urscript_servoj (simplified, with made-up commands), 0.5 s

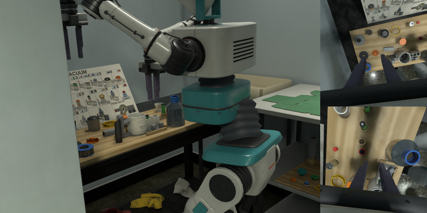R joints 106 26 -104 108 -78 79 -3, 406 -72 143, 1 0 -100, -99 14 -1, 33. L joints 129 20 -122 50 128 -101 9, 562 226 369, 0 0 -100, -27 -96 0, 42. Torso joints 295. Base. Camera -576 1148 512, 59 -76 -25, -80 -60 -6
right: servoj([1.8532, 0.4509, -1.8200, 1.8775, -1.3678, 1.3768, -0.0592])
right: rq_move(189)
left: servoj([2.2467, 0.3450, -2.1291, 0.8801, 2.2306, -1.7664, 0.1489])
left: rq_move(171)
set_torso([0.295])
set_base([0.000, 0.000, 0.0000])

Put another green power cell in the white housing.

right: servoj([1.8492, 0.7262, -1.8755, 1.8781, -1.4103, 1.3993, -0.4189])
left: servoj([2.2400, 0.4342, -2.0860, 1.1415, 2.1846, -1.6590, -0.0630])
